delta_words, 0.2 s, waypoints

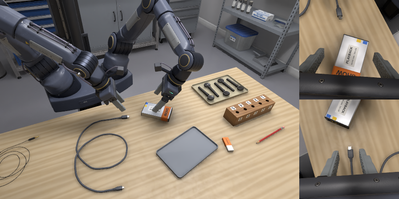R -105 544 581, 46 88 9, 20 0 -98, 40. L 38 541 606, -50 86 5, 9 0 100, 99. Camera 626, 1 66 75, 100 -2 0

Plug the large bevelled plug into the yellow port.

R right 0 tipaway 0 L right 5 down 19 away 4 cw 8
